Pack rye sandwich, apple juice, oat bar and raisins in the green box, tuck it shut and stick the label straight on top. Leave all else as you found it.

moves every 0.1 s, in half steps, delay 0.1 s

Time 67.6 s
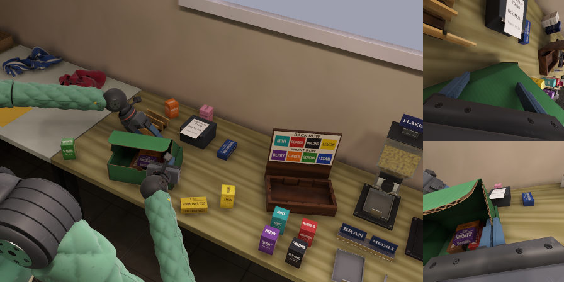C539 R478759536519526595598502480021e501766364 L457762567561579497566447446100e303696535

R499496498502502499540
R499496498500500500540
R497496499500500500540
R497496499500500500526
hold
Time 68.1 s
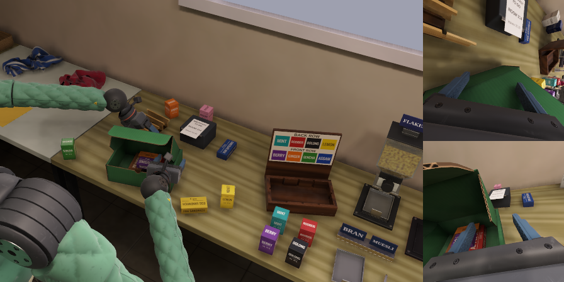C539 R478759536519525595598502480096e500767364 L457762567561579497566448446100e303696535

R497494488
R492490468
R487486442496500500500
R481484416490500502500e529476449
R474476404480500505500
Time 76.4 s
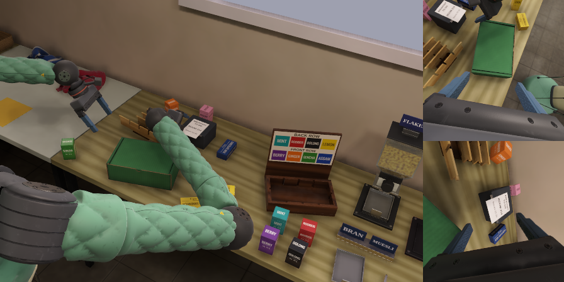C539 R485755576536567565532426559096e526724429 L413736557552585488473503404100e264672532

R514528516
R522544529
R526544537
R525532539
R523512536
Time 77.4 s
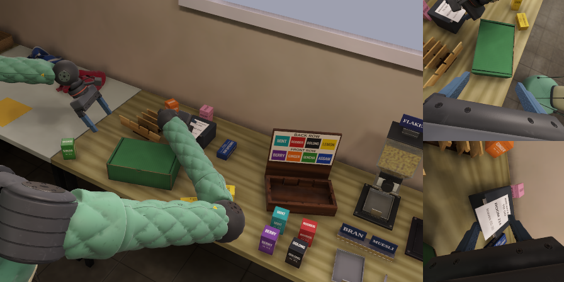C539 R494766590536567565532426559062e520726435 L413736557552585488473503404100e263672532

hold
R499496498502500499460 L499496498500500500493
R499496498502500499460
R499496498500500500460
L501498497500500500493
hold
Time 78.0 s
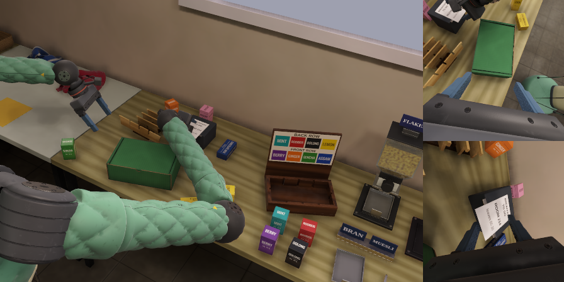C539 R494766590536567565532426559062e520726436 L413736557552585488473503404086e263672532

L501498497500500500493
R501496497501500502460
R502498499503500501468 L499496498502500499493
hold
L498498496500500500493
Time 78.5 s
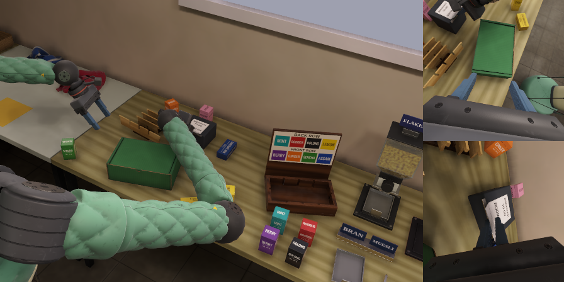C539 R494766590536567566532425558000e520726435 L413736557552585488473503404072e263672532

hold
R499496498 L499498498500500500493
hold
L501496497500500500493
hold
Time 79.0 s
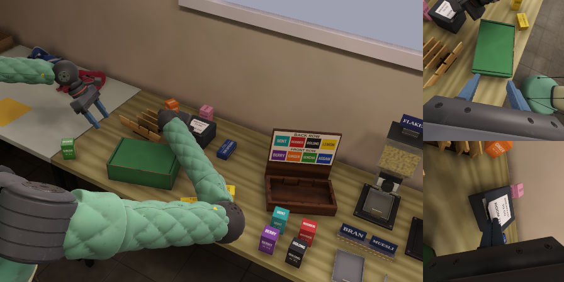C539 R494766590536567566532425558000e521726435 L413736557552585488473503404051e263672532

L501496497500500500493
hold
L499498498501500502493
hold
L499496498500500500493
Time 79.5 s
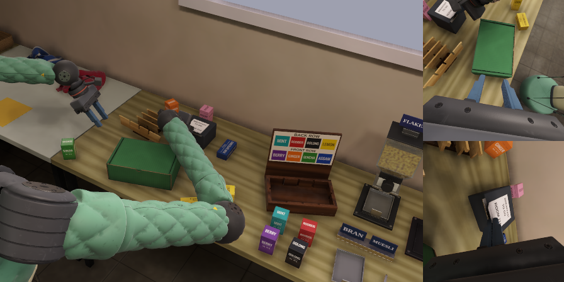C539 R494766590536567566532425558000e521726435 L413736557551585488473503404037e264672532

hold
L499498498500500500494
hold
hold
R499492498
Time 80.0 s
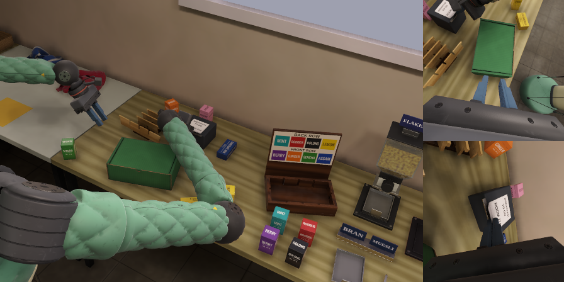C539 R494766590535567566532425558000e521726435 L413736557551585488473503404024e264672532

R501474502
R502450504
R501428502e506472523 L498496496
R495420494500498500500 Le511502504
R473426470504494498500
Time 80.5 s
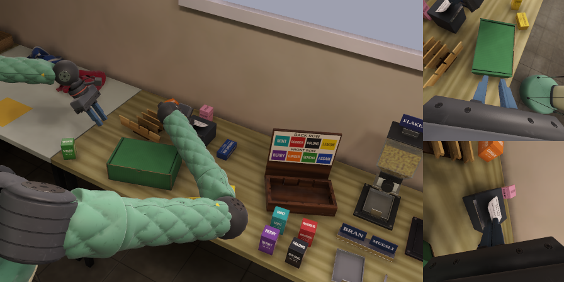C539 R494753590535567566532425558000e523721436 L413736557551585488473503404024e263672532

R451444445505490498500 L501496497
R434470423507486497500
R425482413507486497500
R424494411507486497500
R419496409508484498500
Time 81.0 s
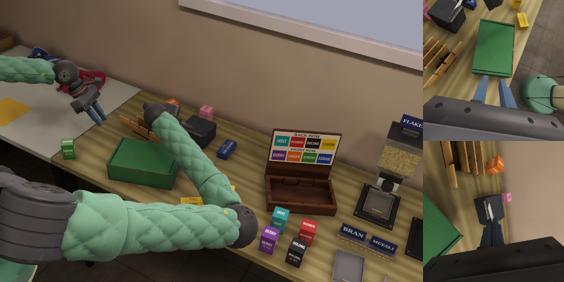C539 R478745572529562573523421557000e529722425 L413736557551585488473503404024e264671532

R422496410508484498500
R422494410507486497500e509514463 L503498497
R422494410509486496500 L517506494
R423502412509486496500 L536516492
R434530423508486498500 L557528489
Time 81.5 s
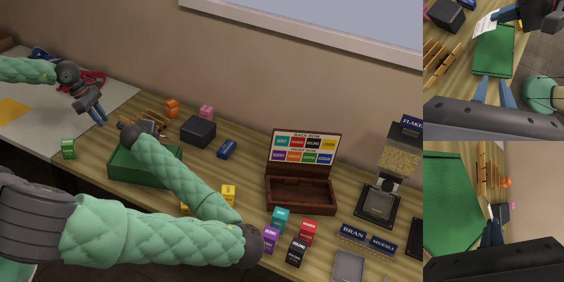C539 R458745549521555581514416553000e532727413 L417738557551585488473503404024e267673533

R447556436505488498500 L573534486500502500500
R467564462 L566532485
R486554484 L546520490e556518512
R496532495 L522508494502500499500e529506506
hold
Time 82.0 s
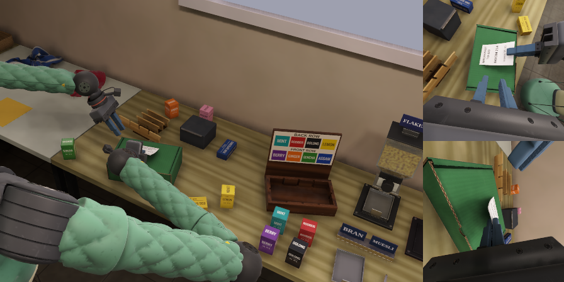C539 R451758541517553583510415552000e530733406 L431745554551585487472503404024e280677536

hold
hold
hold
hold
R500498500 L498498501
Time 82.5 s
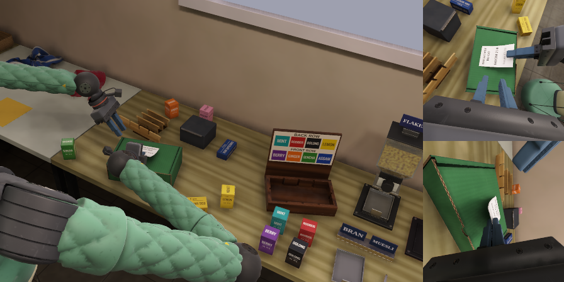C539 R450758540517553583510415552000e530733406 L431745554551585488472503404024e280676536

hold
L497498499
hold
hold
R497506499 L517506499
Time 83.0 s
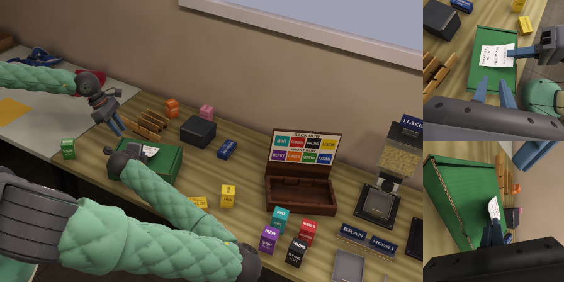C539 R451758541517553583510415552000e530733406 L430745555551585488472503404024e280676536

R497514499 L539520500
R499520498 L564534501
R502518499 L580544503
R500516500 L587548502
R497514499 L582550502
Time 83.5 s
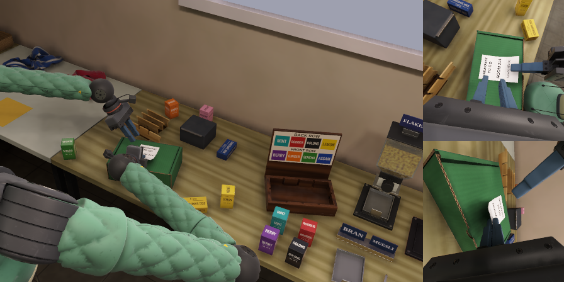C539 R451763541517553583510415552000e529735405 L447755556551585487472503404024e297683538

R497508497 L555552501
L526552499e546534494
L504540500
L497526499
L497510499
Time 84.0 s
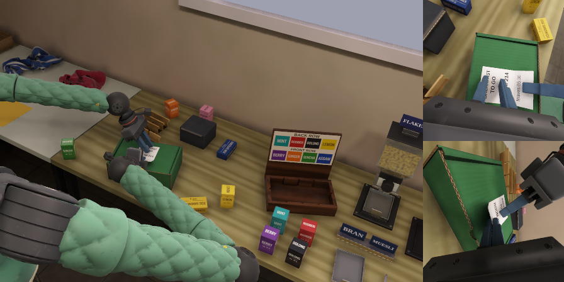C539 R450765541517553583511415552000e529736405 L455766556551585487472503404024e306689537

hold
hold
R499498498500500500500
hold
hold
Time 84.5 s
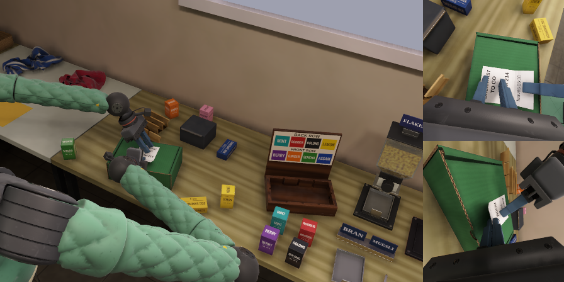C539 R450765541517553583511415552000e529736405 L455766556551585487472503404024e306689537

hold
R497496499500500500514
hold
hold
R498504495499500498500
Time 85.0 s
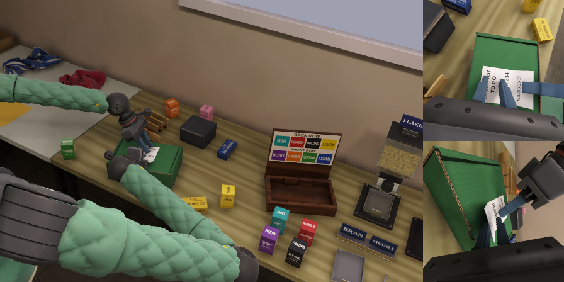C539 R451764541517553583511415552013e529736405 L455766556551585487472503404024e306689537

R496500491
R494492478500498500500
R494484463
R503476453
R520470451 L498508496
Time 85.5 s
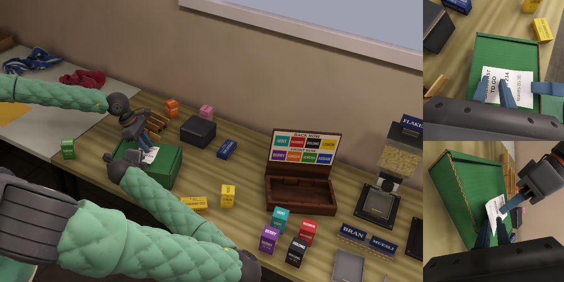C539 R450762535516552584511415551014e531735401 L455766556551585487472503404024e306689537

R551466448
R574462446
R589460444
R586462443e559420427 L498504495
R588462442 L494492487
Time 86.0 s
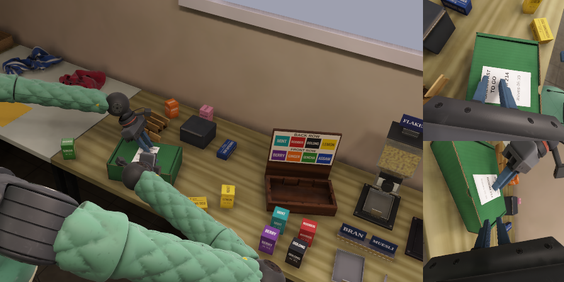C539 R469753521516553583511415552014e545720383 L455766556551585488472503404024e306689537

R578462449 L492484473
R560470459 L488486455
R538478472 L487498453
R516488486 L490514469
L495518489
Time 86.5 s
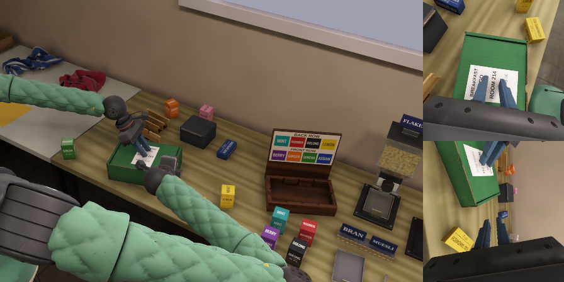C539 R483747512516552584511415551014e553705369 L453765548551585488472503404024e303688537

R498500501 L497512499
L498504496
L497492488
L495486474
L491486456
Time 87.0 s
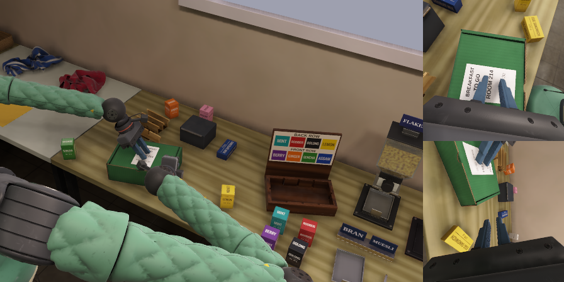C539 R483747513516553583511415552014e553705369 L453765545551585487472503404024e302688537

R497494497 L487496453
L490512469
L495518489
hold
L497500499
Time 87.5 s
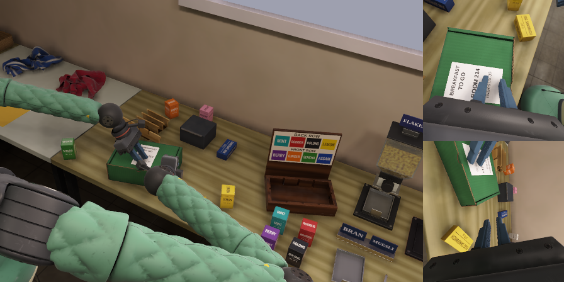C539 R483747512516553583511415551014e553705369 L452766539552585488472503404024e301689537

L497478499e506490504
L487450500e494474507
L461422500e466460507
L432420496e439460501
L410426495e416464494
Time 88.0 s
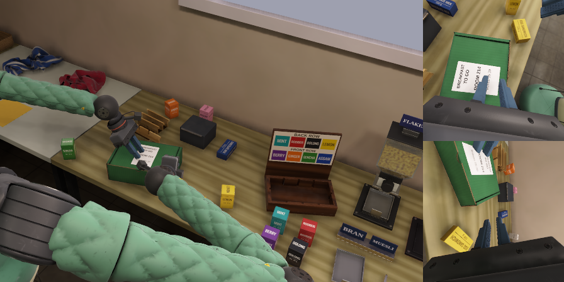C539 R483747513516553583511415552014e553705369 L445754539551585488472503404024e292681538

L399438496e411472488
L395446497e404474482
L403452496e414478480
L424460497e435480483
L450470496
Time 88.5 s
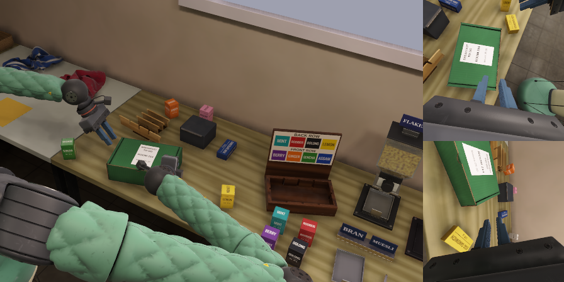C539 R483747512516553583511415552014e553705369 L421741538551585488472504404024e269673533

L477486497
hold
hold
hold
hold
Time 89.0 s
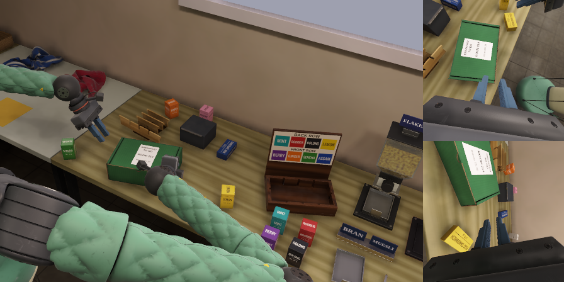C539 R483747513516553583511415552014e553705369 L418739538551585488472503404024e266672533

L497496497
R497496497 L497496497
R497496497 L497496497
hold
hold
hold
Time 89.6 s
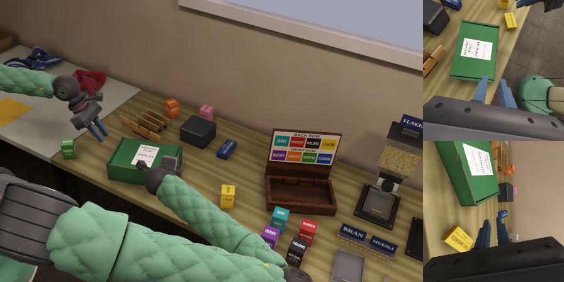C539 R483747512516553583511415552014e553705369 L418739538551585488472503404024e266672533

hold
hold
hold
hold
hold
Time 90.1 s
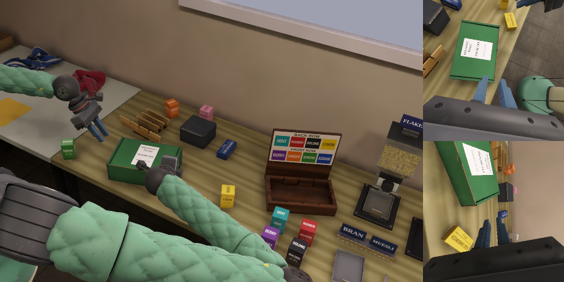C539 R483747512516553583511415552014e553705369 L418739538551585488472503404024e266672533

done
